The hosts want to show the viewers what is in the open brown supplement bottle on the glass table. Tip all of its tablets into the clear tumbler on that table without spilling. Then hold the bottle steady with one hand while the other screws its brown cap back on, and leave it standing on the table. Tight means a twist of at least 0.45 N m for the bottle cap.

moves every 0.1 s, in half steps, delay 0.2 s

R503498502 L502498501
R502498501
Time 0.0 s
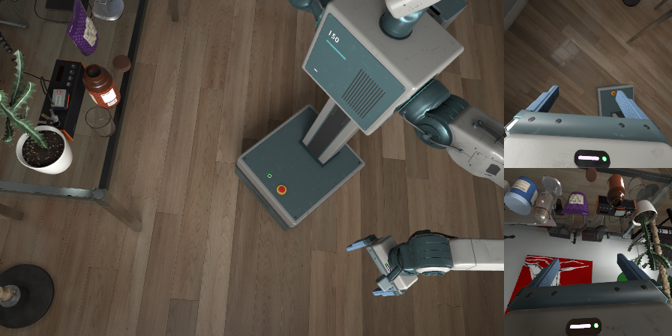C571 R437675443430571503510513401110e491686515 L596731263475596491449495586110e698658272

R499500497497502501500
R494504490492504502500e494510494
R487510479484506504500e485522487
R479516468476510505500e479536484
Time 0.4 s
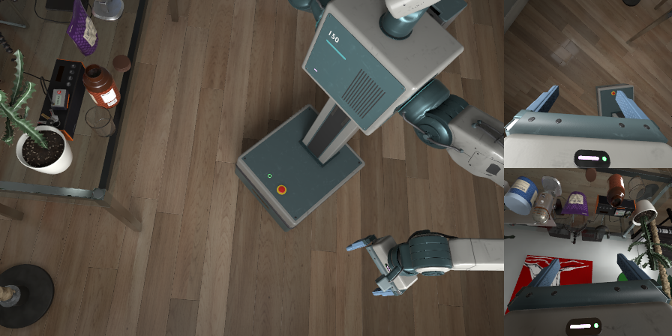C571 R437675443430571502509512401110e491685516 L596731263475596491449495586110e698657272

R471522458467512506500e477534480
R469528450459516507500e476538477 L502498501
R465534443452520507500e474548473
R461538439448524507500e472558468
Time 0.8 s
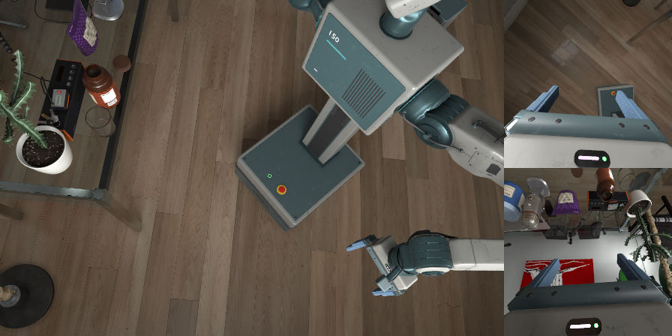C571 R433678437428569497504499400110e489689513 L595731263475596491449495586110e697657272

R459544435440530507500
R455550433436534507500
R456556431430538506500
R459560431424540505500
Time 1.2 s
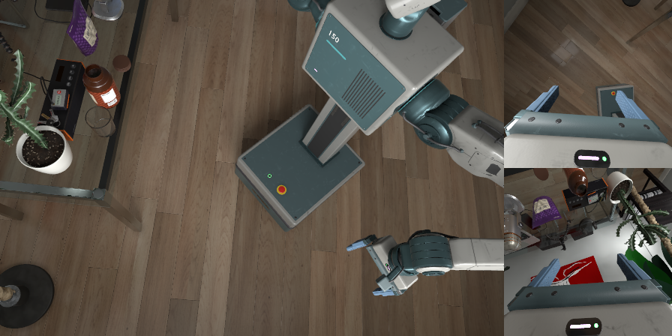C571 R427685428424564487490470405110e484698509 L596731263475596491449495586110e698658272

R462562430418542502500
R467566428414542502500
R473568430409544499500
R480572431405544497500
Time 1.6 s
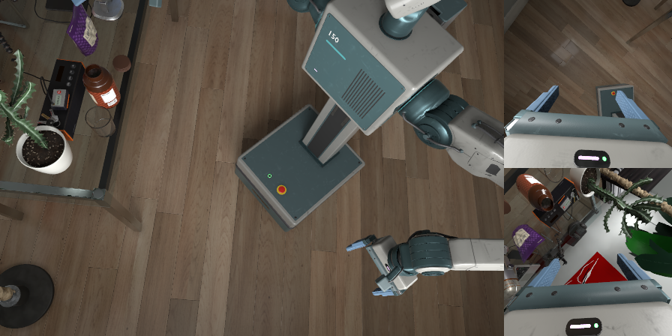C571 R419695416419555480472434430110e481712502 L596731263475596491449495586110e698658272

R485572434402544495500
R492574438402542495500
R497574445400542494500
R501580457402544490500
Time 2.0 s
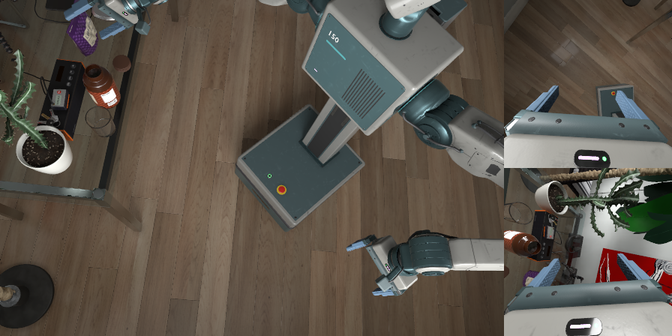C571 R415708403414543473458410489110e482737489 L596731263475596491449495586110e698658272

R503592474407548486500
R504606493412554480500
R506618510419558477500
R510624519423560477500
